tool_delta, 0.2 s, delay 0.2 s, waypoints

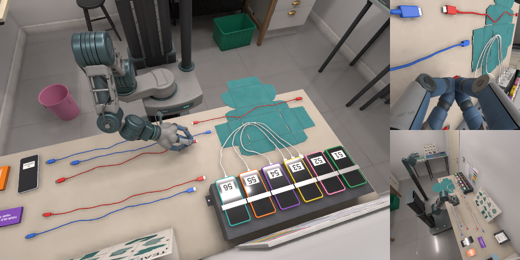R -9 789 407, 75 64 15, 58 -54 -60, 0, tips 0 -9 158, 9 0 158, 0 9 158, -9 0 158. Base. Camera 1668, 2 86 50, 100 -2 0

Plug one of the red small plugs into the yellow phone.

R508508507500500500500t500530479i457500463m500458464r542500463 B500500499
